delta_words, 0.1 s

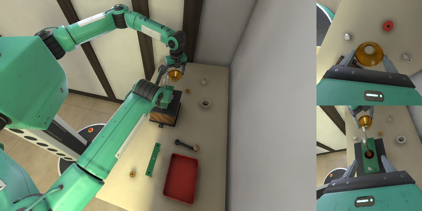R -13 484 421, 20 76 61, 95 0 -30, 74. L 63 574 660, -1 100 0, 97 1 22, 83. Base. Camera 1474, -5 80 60, 100 6 0

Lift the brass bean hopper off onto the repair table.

R down 8 near 1 tipaway 0 L down 33 cw 1 close 10
